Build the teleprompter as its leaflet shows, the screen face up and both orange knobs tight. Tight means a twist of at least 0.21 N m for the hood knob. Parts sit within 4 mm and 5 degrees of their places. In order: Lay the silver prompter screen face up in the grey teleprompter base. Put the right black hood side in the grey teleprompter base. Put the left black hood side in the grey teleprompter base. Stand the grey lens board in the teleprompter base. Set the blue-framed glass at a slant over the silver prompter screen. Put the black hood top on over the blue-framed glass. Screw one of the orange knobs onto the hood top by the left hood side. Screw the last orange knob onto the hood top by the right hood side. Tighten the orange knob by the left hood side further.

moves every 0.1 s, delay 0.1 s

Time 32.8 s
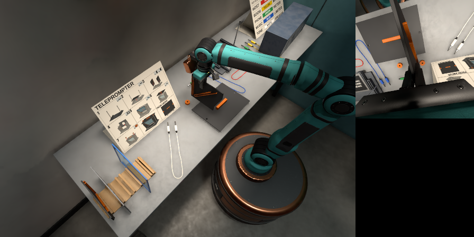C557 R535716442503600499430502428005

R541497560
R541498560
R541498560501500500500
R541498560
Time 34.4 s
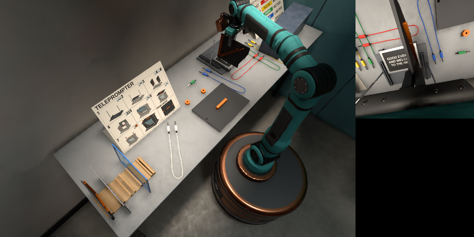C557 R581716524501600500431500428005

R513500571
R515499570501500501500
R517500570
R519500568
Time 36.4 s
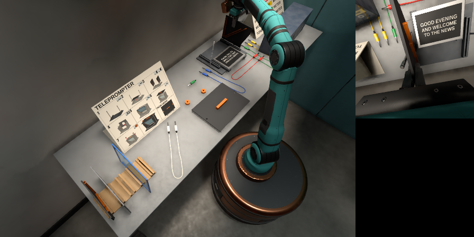C557 R595721576500600500431500428005

hold
R501500499
R501501499
R501504500
R501507500
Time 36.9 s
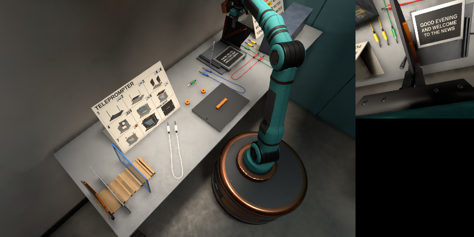C557 R595722576500600500431500428005

R501509500
R500510499
R499510498
R499509496501500499500
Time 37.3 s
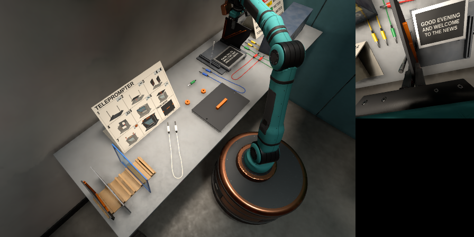C557 R595725576500600500431500428005

R499507496502500499500
R499505496
hold
R499499498500500500500
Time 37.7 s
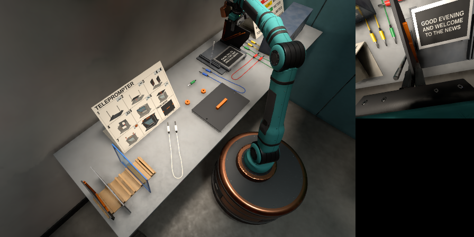C557 R595728575502600502431503428005

hold
hold
hold
R500499499500500501522
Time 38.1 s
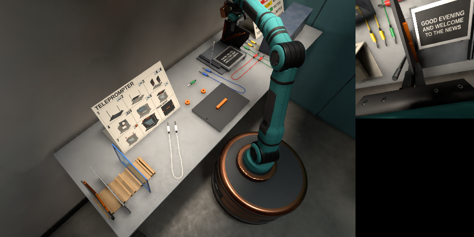C557 R595729575502600503431503428005

hold
hold
hold
hold
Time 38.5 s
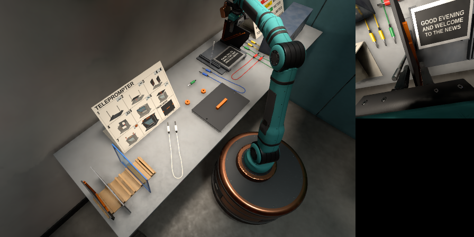C557 R594729575501600502431503428027

hold
R500485498
R499470497
R495453491500500499500
R489445483501500499505
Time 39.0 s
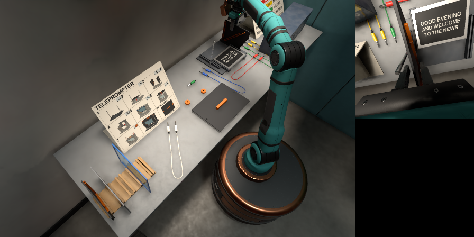C557 R594724575501600502431503428027

R480445471
R473451460501500499500
R467463450
R463474444
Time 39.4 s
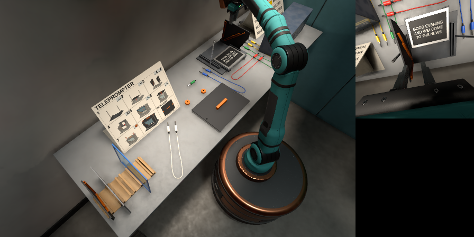C557 R588707566503600504431504428032

R461485441
R461492439
R461498438
R461501437
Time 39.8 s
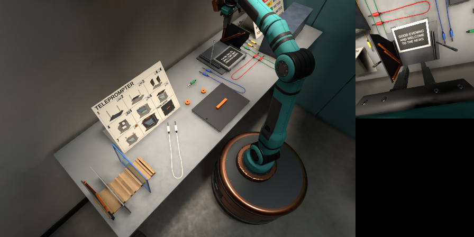C557 R575702547503600504431505428032

R461503437499500501500
R461504438
R461504438
R461503438499500501500
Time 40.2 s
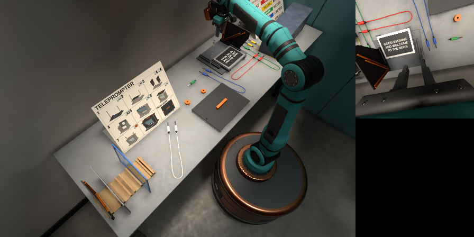C557 R561703527503600503431504428032

R461502437
R461501437499500502500
R460500437
R460499438
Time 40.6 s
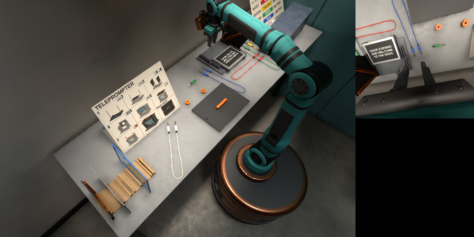C557 R548704507502600503431504428032

R460499438499500501500
R460498438
R461498438
R461498438
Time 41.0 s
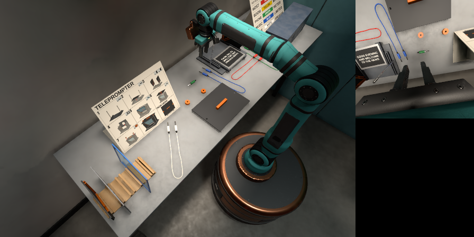C557 R535704486502600502431503428032

R461499438499500501500
R460500438
R460500438
R460500438498500501500
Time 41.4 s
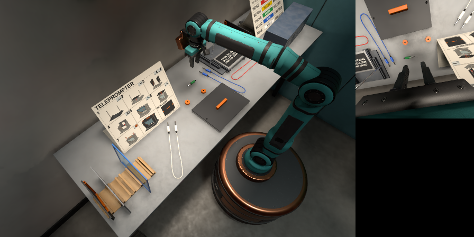C557 R522704466502600502431503428032

R460501438
R461501438
R461501438499500501500
R461501438
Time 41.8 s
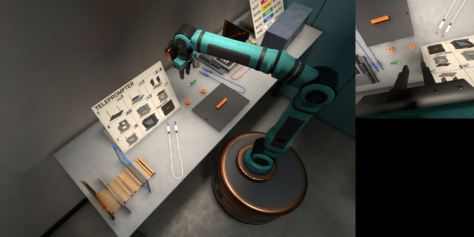C557 R509705446501600501431502428032

R460501438499500502500
R460501438
R460500438
R460500438
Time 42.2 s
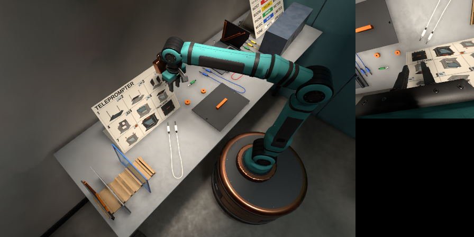C557 R495705426500600501431501428032

R460501438
R460500439
R461501439498500501500
R460500439
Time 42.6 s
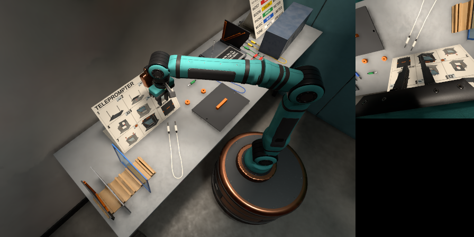C557 R482706406500600501431501428032

R461500439
R460500438
R460500438
R460501438
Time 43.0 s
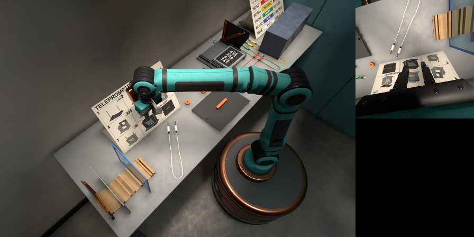C557 R469706385500600500431500428032

R461500439499500501500
R462501439
R462501439
R462502439
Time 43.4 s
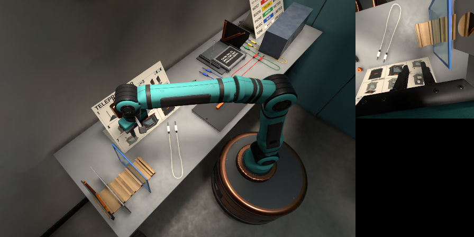C557 R456707365499600500431499428032

R461502439498500501500
R461503439
R462503439
R462504439
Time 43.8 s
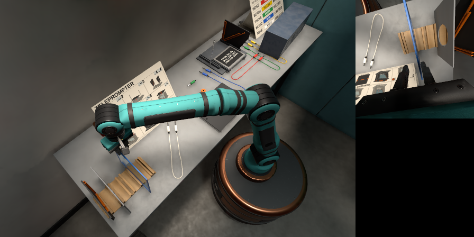C557 R442708345498600499431498428032

R463504439
R463505439
R463505440499500501500
R464506442
